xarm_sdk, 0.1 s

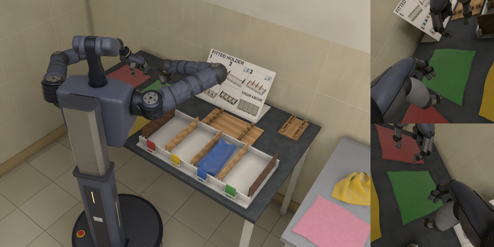R 518 -147 153, 2 1 -100, 95 32 2, 41, tips 15 19 124, 24 75 125, 6 75 125, -10 40 66, -21 39 60. L 589 17 152, 1 -3 -100, -42 91 -3, 41, tips 15 -19 124, 24 -75 125, 6 -74 125, -10 -40 66, -21 -39 59. Base. Camera -1092 -614 1336, 74 15 -66, 22 -97 2
right.set_servo_cartesian([518.1, -147.5, 153.0, 178.6, 0.0, 108.9])
right.set_gripper_position(359)
right.move_thumb(15.0, 19.3, 123.9)
right.move_index(23.6, 74.7, 125.1)
right.move_middle(6.3, 74.9, 125.3)
right.move_ring(-9.8, 40.4, 65.9)
right.move_little(-21.1, 39.1, 59.8)
left.set_servo_cartesian([589.0, 16.8, 152.2, -178.3, -0.1, -155.3])
left.set_gripper_position(359)
left.move_thumb(15.0, -19.0, 124.0)
left.move_index(23.8, -74.8, 125.1)
left.move_middle(6.1, -74.2, 125.3)
left.move_ring(-9.5, -40.0, 65.6)
left.move_little(-21.0, -39.3, 59.2)
base.move(0.0, 0.0, 0.0)

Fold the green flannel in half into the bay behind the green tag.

right.set_servo_cartesian([518.3, -147.5, 147.8, 178.6, 0.0, 108.9])
right.set_gripper_position(356)
right.move_thumb(15.1, 19.1, 123.9)
right.move_index(23.5, 74.1, 125.1)
right.move_middle(6.3, 74.6, 124.7)
right.move_ring(-10.0, 40.7, 65.3)
right.move_little(-20.9, 39.0, 59.9)
left.set_servo_cartesian([589.2, 16.7, 147.1, -178.4, -0.1, -155.2])
left.set_gripper_position(358)
left.move_thumb(15.1, -18.8, 124.0)
left.move_ring(-9.6, -39.9, 65.6)
left.move_little(-21.6, -39.4, 58.9)
